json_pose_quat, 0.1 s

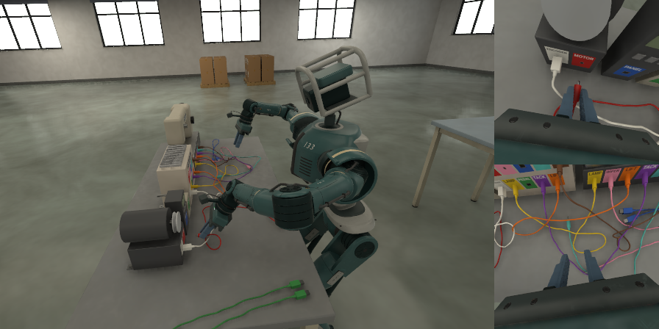R 356 -372 171, 38 6 -92, 17 -99 0, 29. L 519 164 59, 61 -1 -79, -2 -100 0, 13. Base. Camera 425 879 672, -9 -89 -45, -99 11 -3
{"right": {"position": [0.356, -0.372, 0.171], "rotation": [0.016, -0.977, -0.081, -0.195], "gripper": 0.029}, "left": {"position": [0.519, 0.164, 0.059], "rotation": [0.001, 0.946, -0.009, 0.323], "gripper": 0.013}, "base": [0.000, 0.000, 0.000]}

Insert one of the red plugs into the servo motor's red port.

{"left": {"position": [0.527, 0.164, 0.054], "rotation": [-0.001, 0.947, -0.002, 0.323], "gripper": 0.001}}
